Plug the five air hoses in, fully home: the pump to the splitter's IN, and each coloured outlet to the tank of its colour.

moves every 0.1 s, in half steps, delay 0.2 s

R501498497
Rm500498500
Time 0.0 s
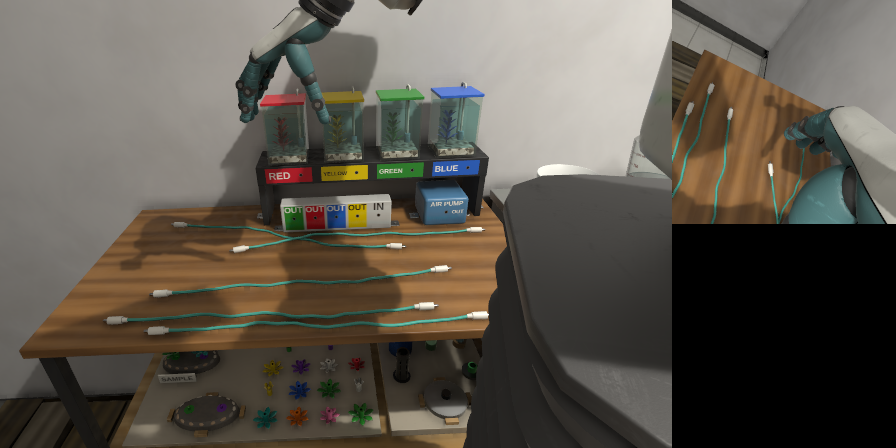C530 R478539394500600500403500526096t515488623i521606624m504606625r487607622l472604602e565447417

Ri498500500m500481499r500489501l500498501
Ri496500500m500456485r500458494l502476507
Ri495500500m502444462r502436467l506446496
Rm502458456r503448447l507438468
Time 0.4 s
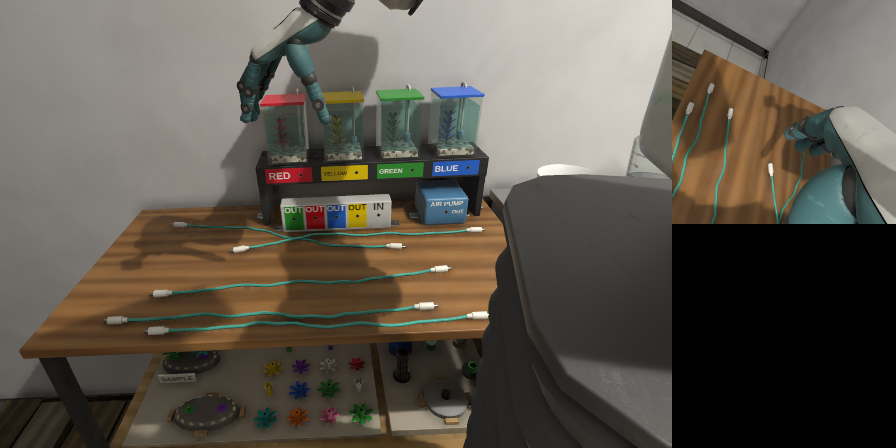C530 R478539395500600500403500526092t515488623i519606624m504585623r487591622l472598605e565447417

Ri498500500m502481468r502475456l504461454
hold
Rm500499493l500501483
Rm500500495r500501495l501500494
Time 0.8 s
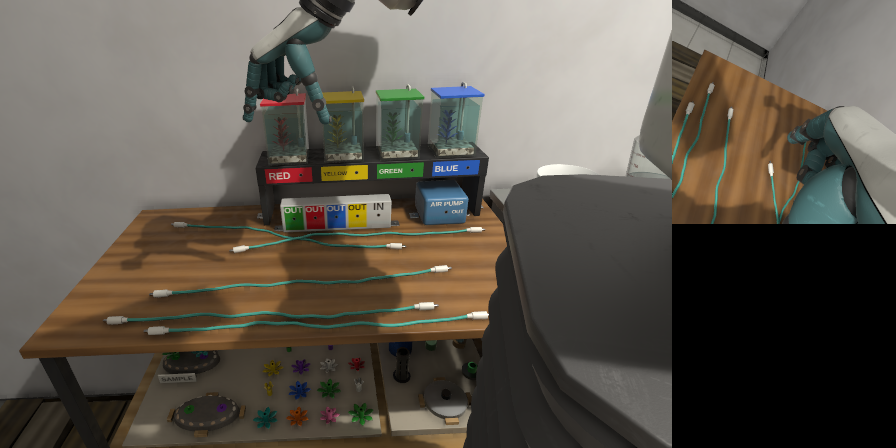C530 R478539394500600500403500526072t515488623i516605624m506544579r490539571l478539566e565447417

B499501496
Rr500500498 B498504484
R499496496r500500499 B497508469
B495513454
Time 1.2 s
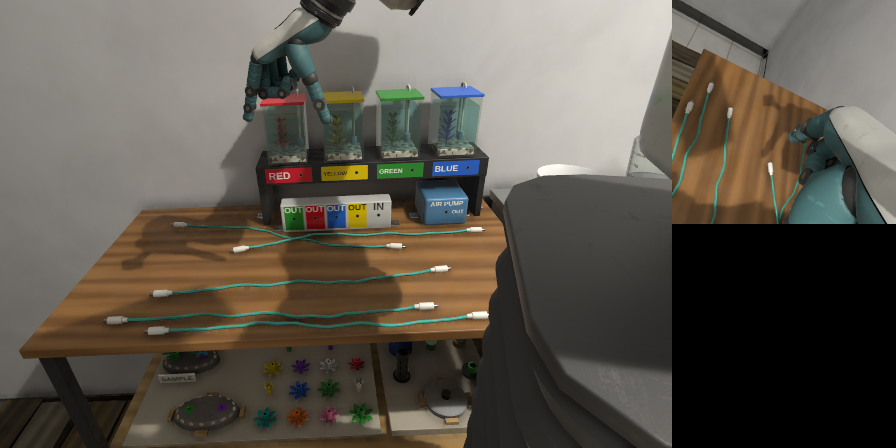C530 R480539396500600500404500528072t515488623i516605624m506544574r490540567l479539560e567447417

B494516442
B493518434
B493519429
B493520427
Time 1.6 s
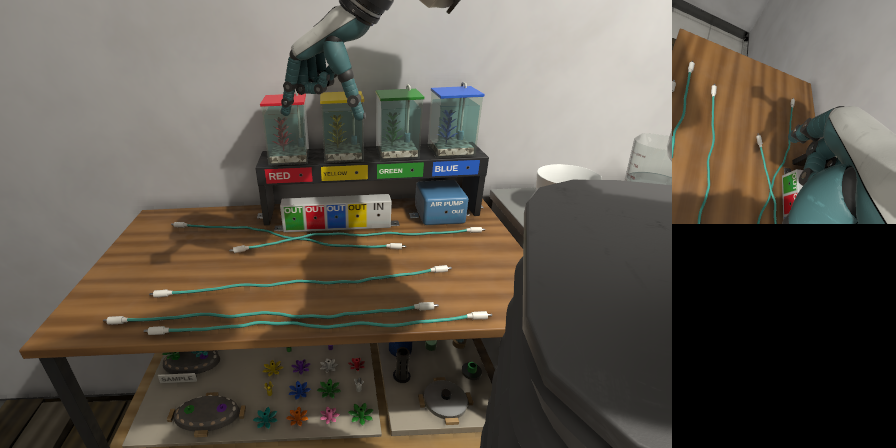C530 R497539401500600500410500543072t515488623i516605624m506544574r490540567l479539560e585447408

B493519429
B493517436
B494515446
B496511459
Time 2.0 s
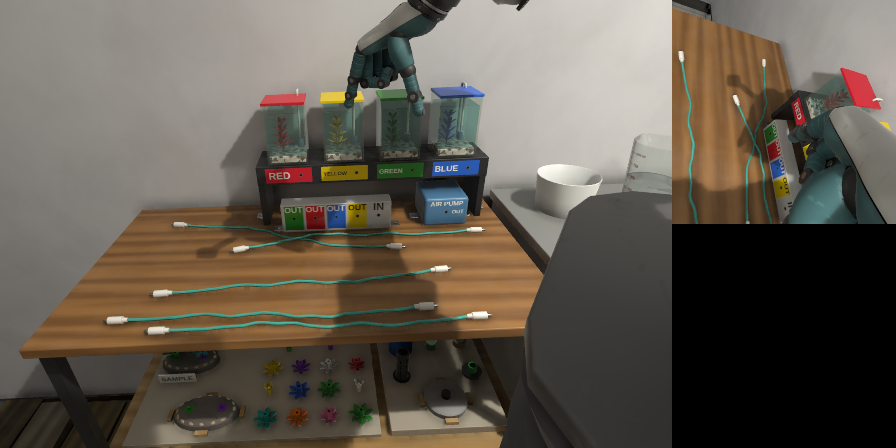C530 R517539404500600500419500559072t515488623i516605624m506544574r490540567l479539560e603447397

B498507472
hold
hold
hold
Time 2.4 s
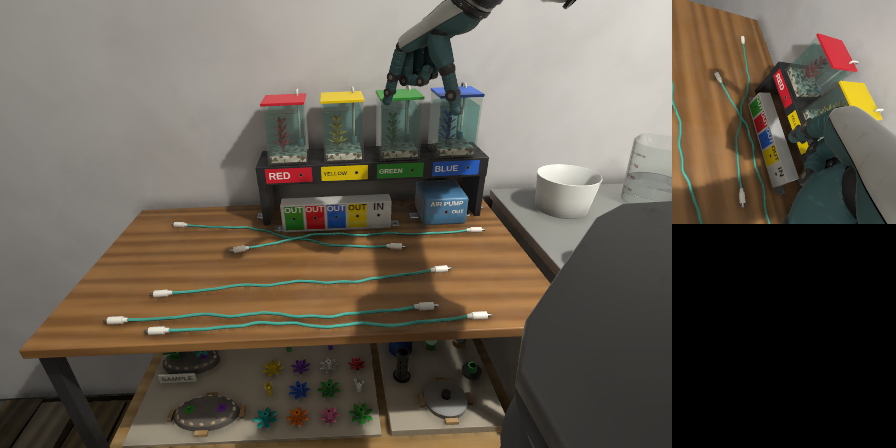C530 R529538404500600500426500567072t515488623i516605624m506544574r490540567l479539560e616448386

hold
hold
hold
R505488514512496496500t500511501i499489501
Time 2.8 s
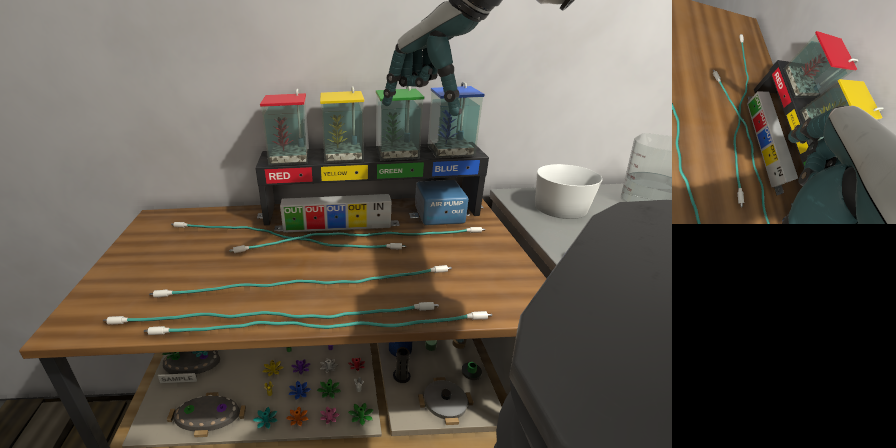C530 R528539405500600500426500567072t515488623i516605624m506544574r490540567l479539560e616447386

R512478535524492493500
R516460555531492496500t500513501i500487500
R515446565530496501500t500510497i500487490
R518432572530502508500t500511491i500486485
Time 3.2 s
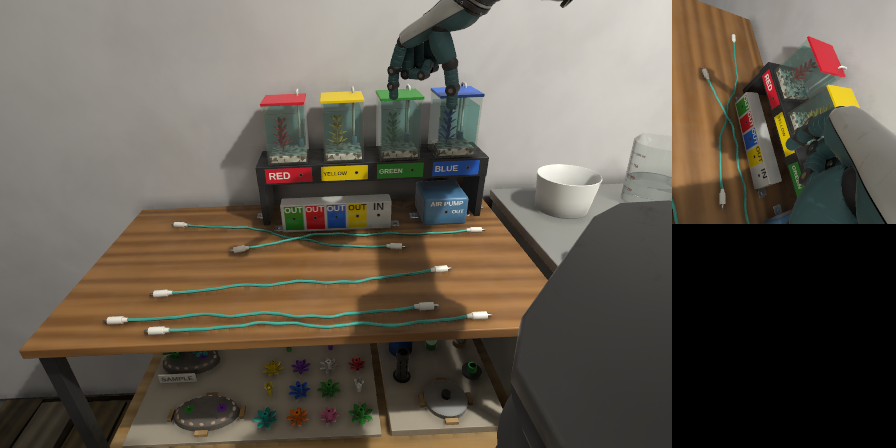C530 R530536410503599510423496564057t515498624i515595625m506544574r490540567l479539560e617448386

R522424577529508514500t501513483i501489484
R526418579526512521500t501509485i502491491
R530418579523514523500t501511490i502490497
R535422578519518528500t501511496i501493499
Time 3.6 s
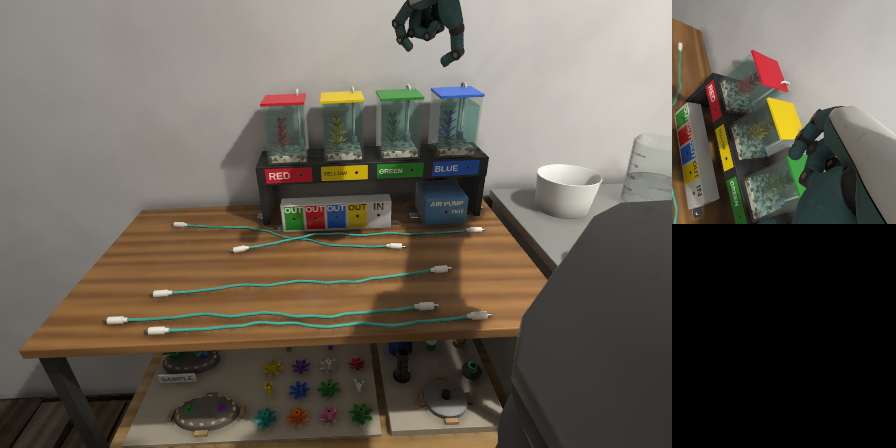C530 R534523426496595530426477563033t516513613i516578609m506544574r490540567l479539560e630458385

R536426577516520530500t501510499i501495500
R530438569512518531500t500502500i500496500
R524450559509516530500i500497500
R514464549505514528500t500499500e458676507
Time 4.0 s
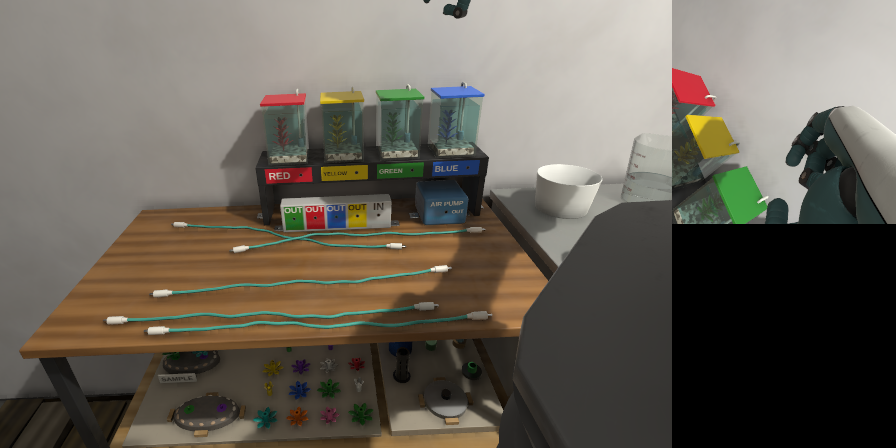C530 R541508442483589542440457568017t517525606i517569608m506544574r490540567l479539560e641480385

R498478533500510522500t500503500e421680508
R481486522500504517500t500501499i500498499r500500499
R476488519499502516500t500503499i501496499m500500498r500501498l500501498
R479488519499504516500t500501500i500499500m501500500r500500499l500501500
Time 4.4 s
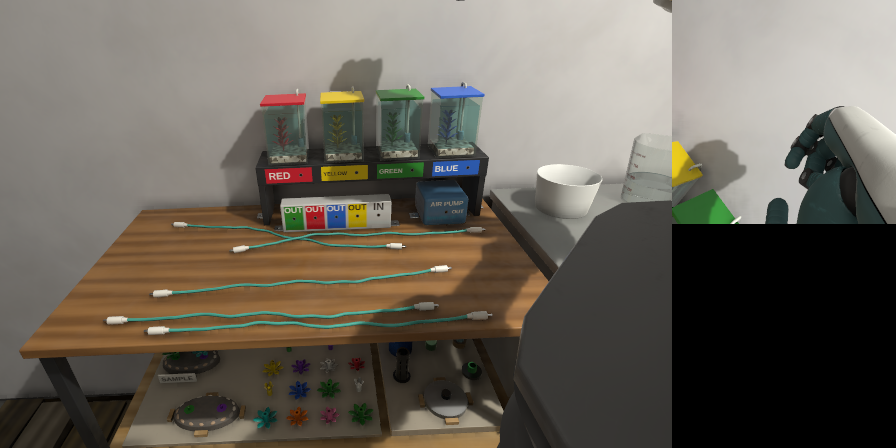C530 R543501451471584545454446571016t517525607i517567608m506543574r490540567l479539560e635512386

R471490515498502511500t500503499i500498499m500500499r500500499l500500499
R454492507498498504500t500501501i499502501m500500501r500500501l500500501
R452500501500494490500
R471508496503494476500t500499501m500500501
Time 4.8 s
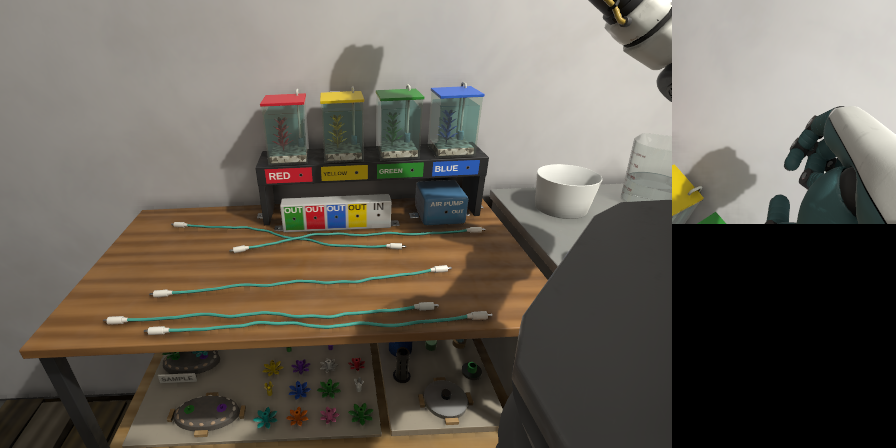C530 R536500455463582544459444572012t517527606i518565607m506543573r490540565l479539559e612531387

R492510496505496475500i500501500
hold
hold
hold
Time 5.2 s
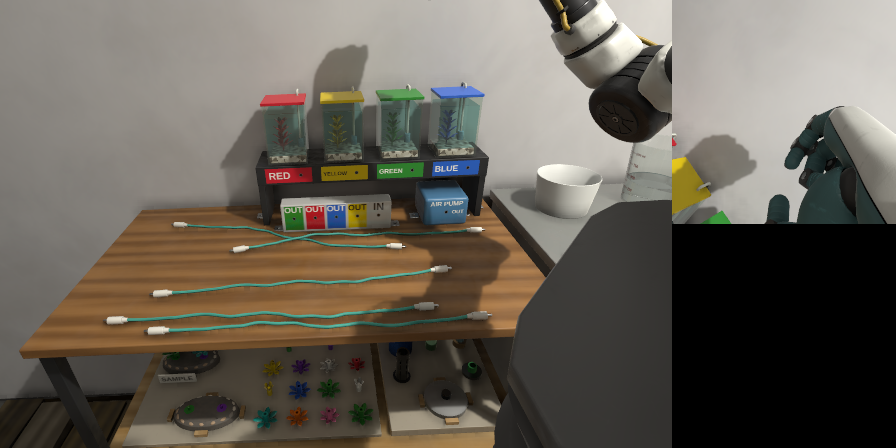C530 R533502455473586544450448570014t517527607i517567608m506543574r490540566l478539560e599535387

hold
hold
hold
R498494497
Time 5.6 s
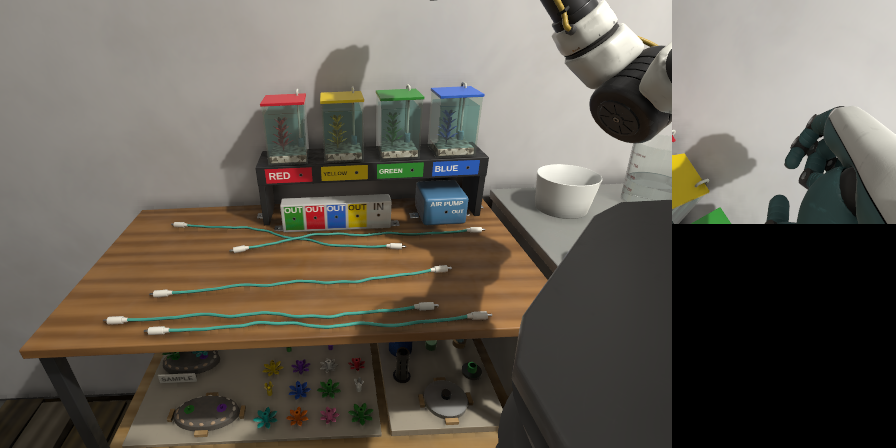C530 R533502455473586544450448570014t517527607i517567608m506543574r490540566l478539560e599535387

R497492495
hold
hold
hold
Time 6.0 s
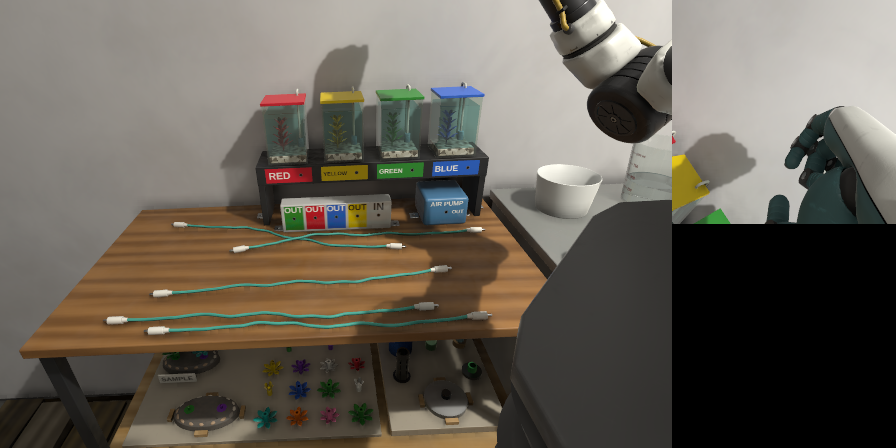C530 R533501455473586544450448570014t517527607i517567608m506543574r490540566l478539560e598535387

R503510498504492492500
R509528499507484485500
R514556500511478478500
R516576499512474475500
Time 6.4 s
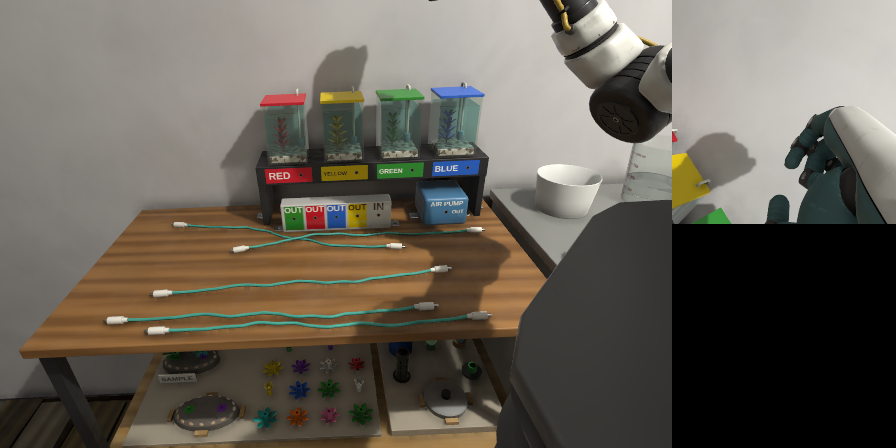C530 R534504455475586545444449566014t517527607i517567608m506543574r490540566l478539560e603535387

R518596498512472472500
R520604498512472472500
R524610496512474472500
R528612495513476474500t501505500i501495500
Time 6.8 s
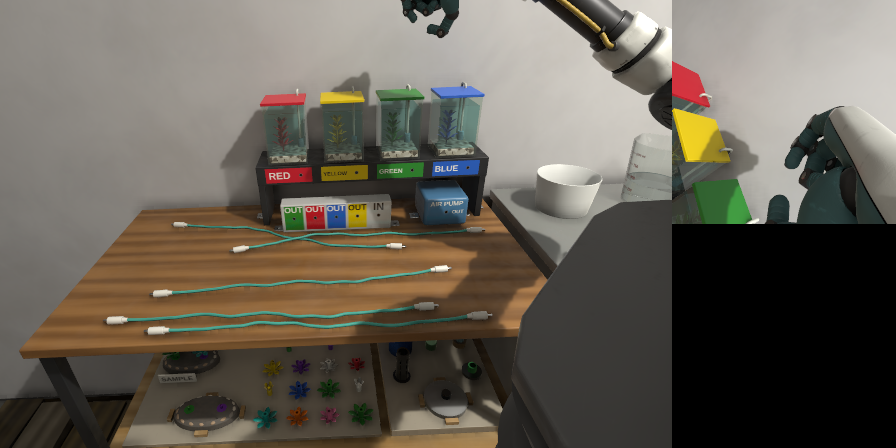C530 R538522455483586549425456550014t517527607i517567608m506543574r490540566l478539560e622533382

R532614493512476475500
R536612492512478475500i500495500
R540610492513480476500i500495500
R542610490513480476500i500496500
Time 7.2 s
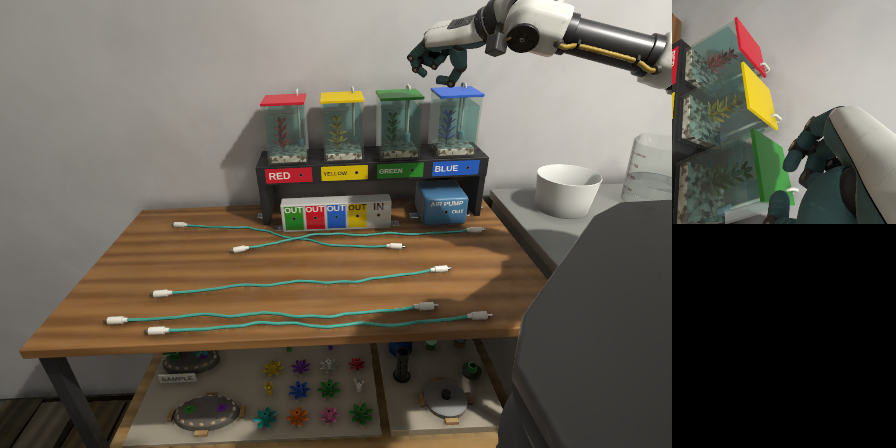C530 R545545455490584554411468533007t518531607i518563608m506543574r490540566l478539560e636529377

R545610491511482478500t500502500
R545610491512482479500t499503500
R546606490514484481500t499500499
R551608489512484479500t500501498i501496498m500500499r500500499l501500499
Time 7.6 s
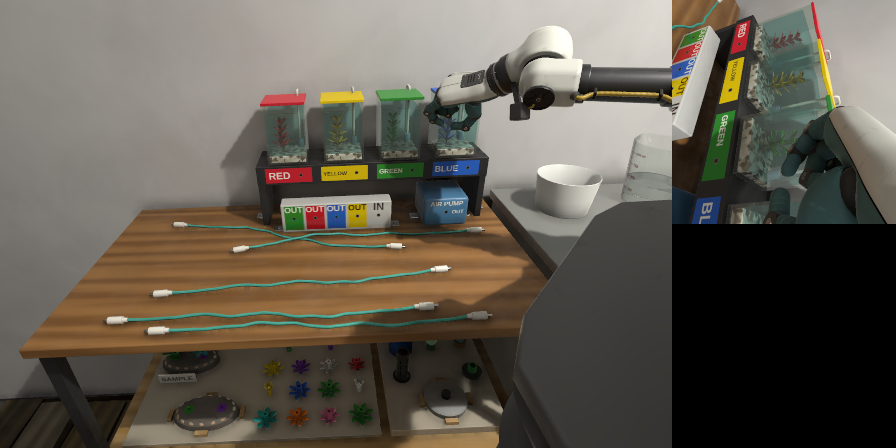C530 R553565454494580559405478520004t518533607i518559608m506543574r490540566l478539560e641529372

R551606489511486480500t500502500i500499500m500500501r500500499l501500500
R552604491512486482500t500501499i500498499m500501500
R550600492511488485500t500504499i500497499m500500498r500500498l500500498
R544592494511488485500t500501500i500501500m500500501r500500501l500499500
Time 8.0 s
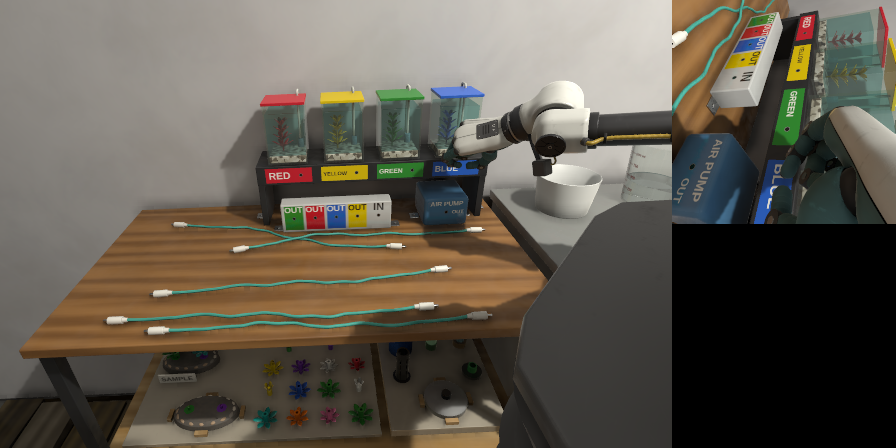C530 R563587452498576566401490508001t517535606i519557607m506543574r490540566l479539559e643536364

R535582498510490486500m500500501r500500501
R528570502508492490500
R519554506l500500501
R511538509502498499500
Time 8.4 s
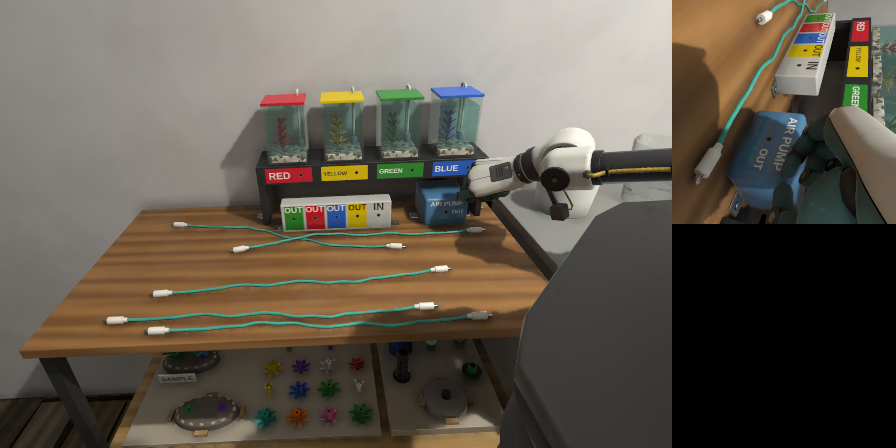C530 R573607452500570571400500500000t517536606i519558607m506544574r490540566l479539559e639545357

R505520507
hold
R498498497
hold
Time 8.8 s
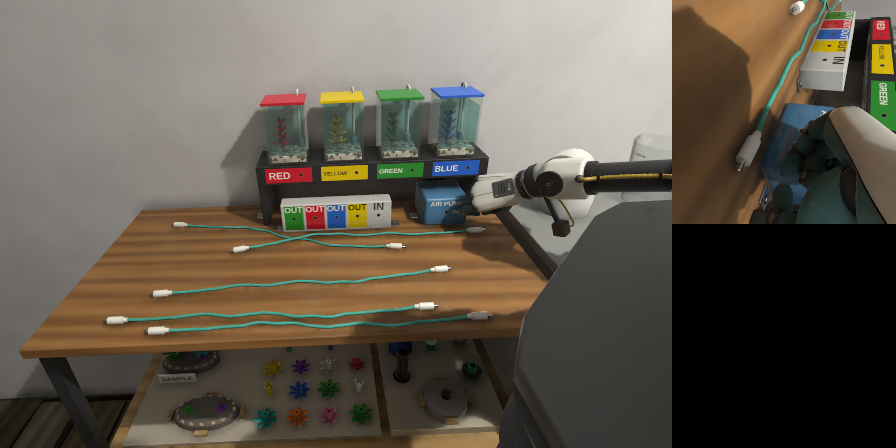C530 R574612454499570572400500499000t517536606i519558607m506544574r490540566l479539560e637548357

hold
R495506496494504499500
R492516496490506500500
R488522494486508500500
R489520495486508500500
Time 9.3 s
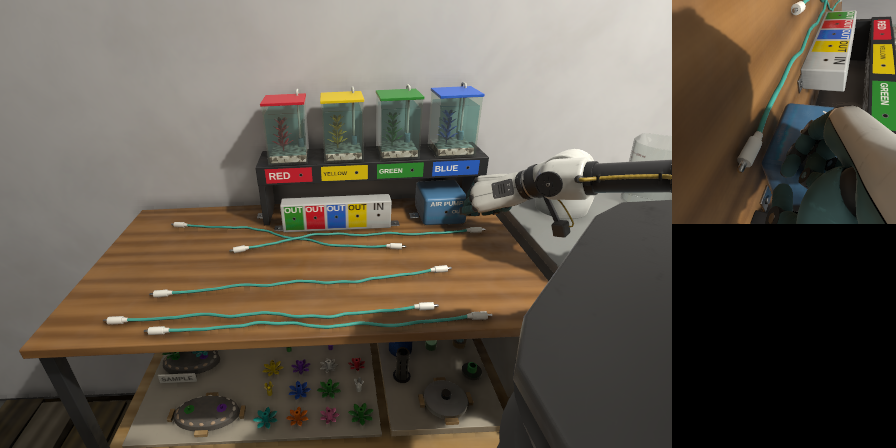C530 R574614453500571570400500500000t517536606i519558607m506544574r490540566l479539560e635549357

R491522494
R497518495
R501518487
R500512483l501501500
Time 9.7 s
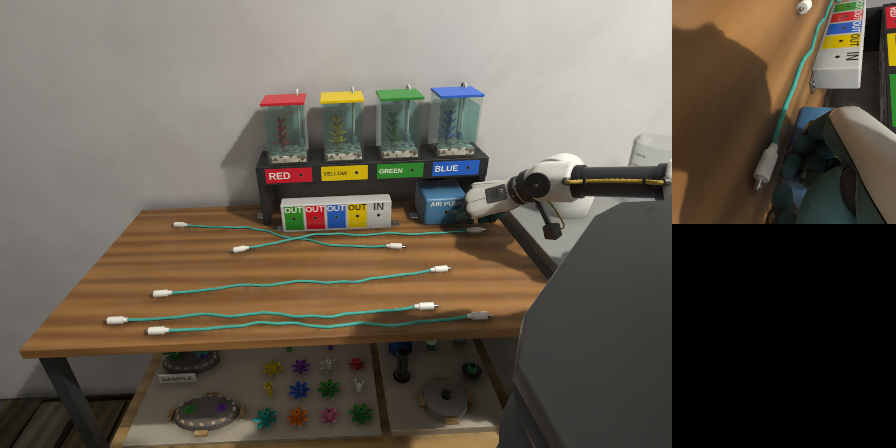C530 R572618452502576565400500504000t517536606i519558608m506544574r490540566l478538560e631552356

R496498481
R497496475
R496496473
R497494475
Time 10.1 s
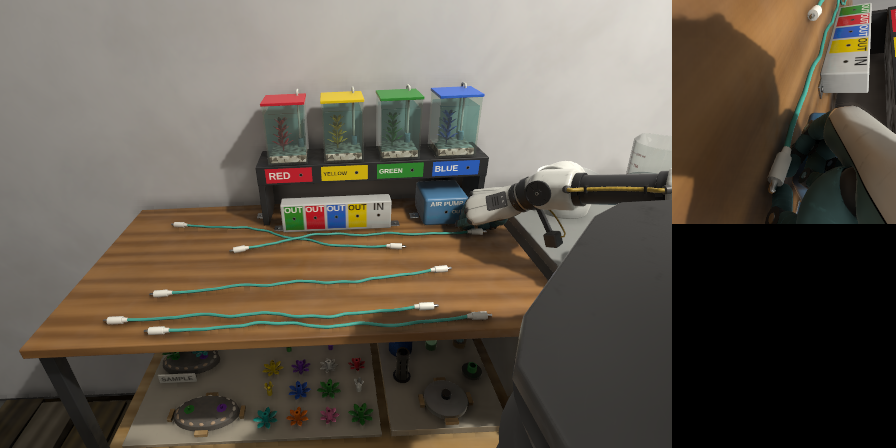C530 R573620449503576565400500504000t517536606i519558608m506544574r490540566l479539560e632552354

R498488487
R499480498
R498470504
R499464503
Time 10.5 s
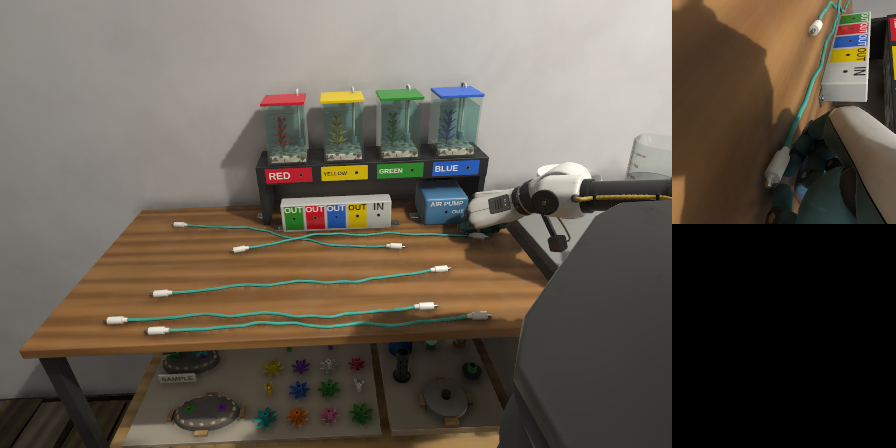C530 R572620446503576565400500504000t517536606i519558608m506544574r490540566l479539560e634552352

R497470499
hold
hold
hold
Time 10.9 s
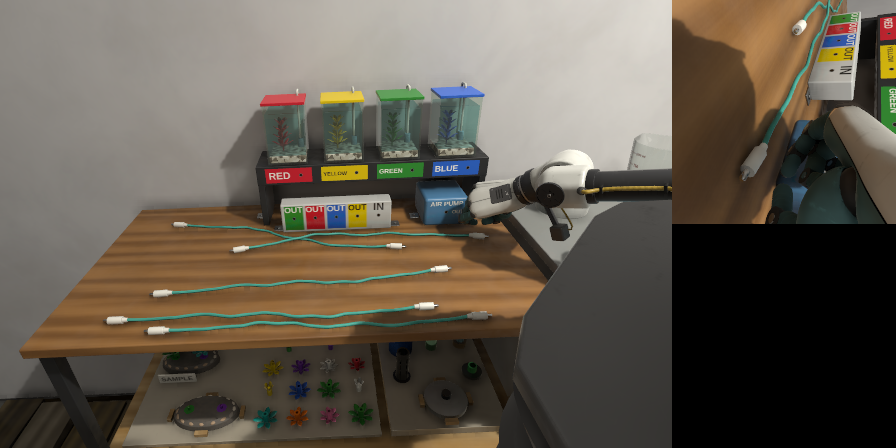C530 R573614447503576565400500504000t517536606i519558608m506544574r490540566l479539560e637549353

hold
hold
R500498500
hold
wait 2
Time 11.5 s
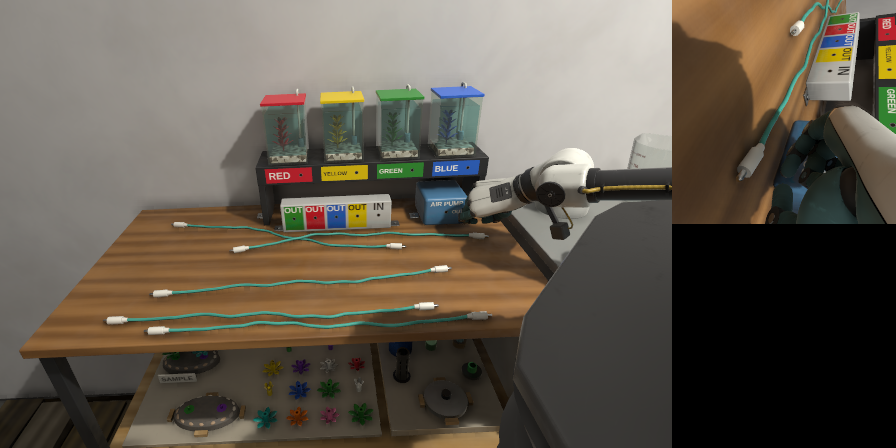C530 R573614447503576565400500504000t517536606i519558608m506544574r490540566l479539560e637549354

R499494498499514498500t500491501i499509500
R498492497499528498500
R494492495500538500500t500492501
R494492495503540501500t500497500
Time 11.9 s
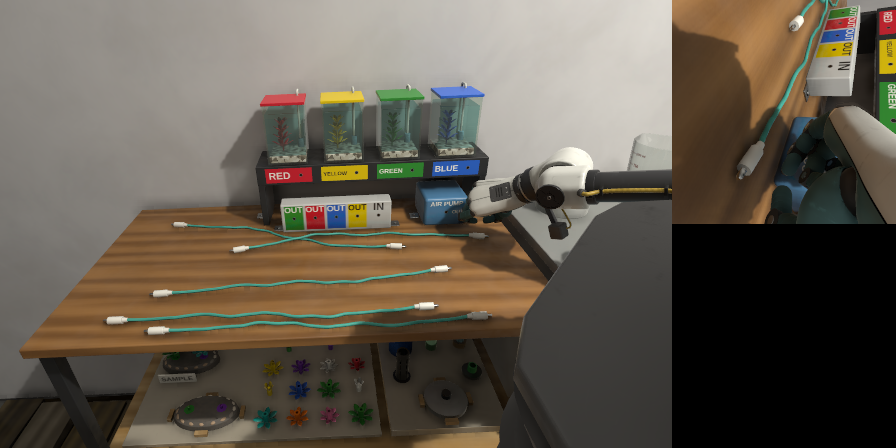C530 R573614447507577564400501510006t517532607i518562608m506544574r490540566l479539560e637550353

R497494495502540499500
R498496497502540499500
R498496497502540499500
R495496496502542499500
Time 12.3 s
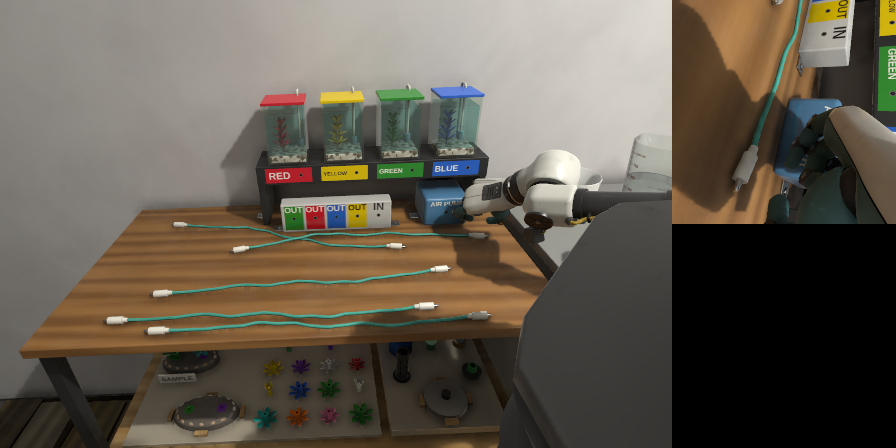C530 R573613446524576560407501536014t517527607i518567608m506544574r490540566l479539560e631556347

R495496496502542499500
R495496496502542499500
R498496497502540499500
R498498497501540497500
